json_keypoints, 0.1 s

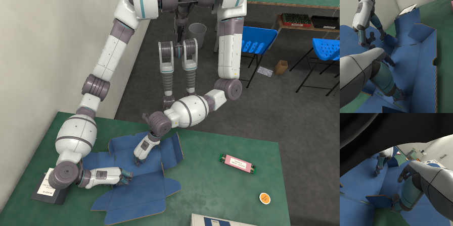R 732 -411 83, 14 19 -97, 4 98 19, 27, tips 22 25 133, 24 92 135, 9 54 93. L 608 -297 21, 1 0 -100, -68 74 0, 70, tips 21 4 153, 21 -118 155, 9 -56 80. Base. Camera 897 -195 930, -50 6 -86, 15 99 -2
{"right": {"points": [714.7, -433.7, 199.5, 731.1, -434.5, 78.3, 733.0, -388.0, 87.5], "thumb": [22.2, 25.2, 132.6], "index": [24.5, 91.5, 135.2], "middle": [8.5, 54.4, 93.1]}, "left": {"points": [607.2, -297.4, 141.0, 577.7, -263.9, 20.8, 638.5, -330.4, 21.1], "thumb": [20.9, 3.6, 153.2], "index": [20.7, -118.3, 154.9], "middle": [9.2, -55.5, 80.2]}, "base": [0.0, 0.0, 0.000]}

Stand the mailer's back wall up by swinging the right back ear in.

{"right": {"points": [683.1, -439.7, 194.6, 703.5, -438.7, 73.9, 706.0, -391.9, 84.2], "thumb": [29.2, 24.2, 133.6], "index": [24.7, 91.3, 135.7]}, "left": {"points": [607.3, -296.9, 123.8, 578.7, -263.6, 4.1, 636.8, -326.9, 3.5], "thumb": [21.9, -0.1, 154.1], "index": [21.6, -117.3, 154.9], "middle": [9.2, -54.5, 85.2]}}
